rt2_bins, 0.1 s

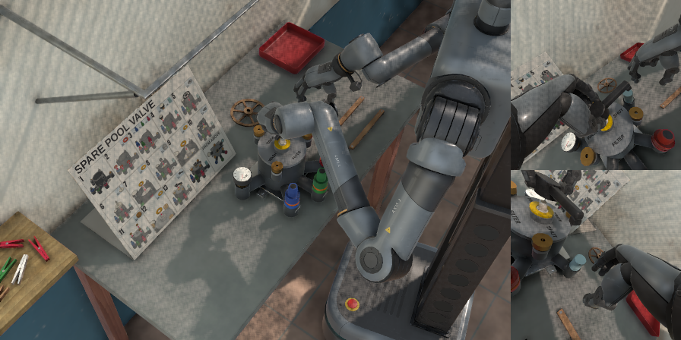R 405 -96 125, -1 0 -100, 99 17 -1, 50, tips 17 13 123, 27 80 125, 6 80 124, -13 40 66. L 439 83 187, -12 -24 -96, -87 49 -1, 24, tips 17 -25 123, 25 -68 124, 6 -64 124, -14 -43 56. Camera 127 1063 1407, 22 -55 -80, -93 -37 0

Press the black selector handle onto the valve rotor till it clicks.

0 128 128 128 128 128 128 120 128 128 128 128 128 128 128 128 128 128 128 128 128 129 128 130 125 128 232 128 128 128 128 128 128 128 128 128 128 128 128
